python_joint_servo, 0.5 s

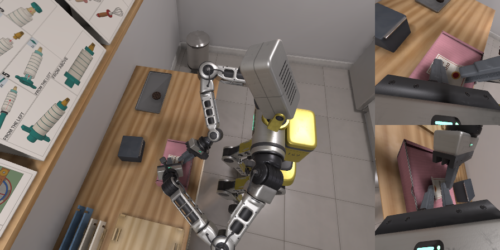R joints 99 -1 -116 115 -156 64 39, 395 149 908, 65 52 -55, 64 2 77, 18. L joints 34 57 -37 110 -87 57 -39, 459 159 896, 30 -72 -63, -93 -36 -2, 0. Torso joints 364. Base. Camera 249 498 1917, 14 -47 -87, -97 -22 -4
right.servo_j([1.728, -0.013, -2.020, 2.002, -2.725, 1.118, 0.687])
right.gripper.move(0.018)
left.servo_j([0.588, 0.996, -0.642, 1.917, -1.515, 0.993, -0.674])
left.gripper.move(0.000)
torso.move(0.364)
base.move(0.000, 0.000, 0.000)

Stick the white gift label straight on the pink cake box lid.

right.servo_j([1.724, -0.042, -1.994, 2.087, -2.717, 1.228, 0.716])
left.servo_j([0.588, 0.996, -0.644, 1.913, -1.516, 0.995, -0.675])
